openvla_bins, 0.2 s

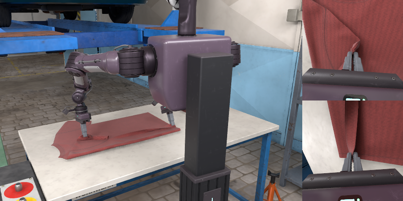R 128 141 1716, 22 97 -7, -47 17 87, 5. L -363 185 1543, 10 98 14, -51 -7 86, 5. Base. Camera 681, 0 -95 -30

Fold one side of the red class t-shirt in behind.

127 130 130 127 128 127 14 128 135 131 127 128 128 16 128 128 128
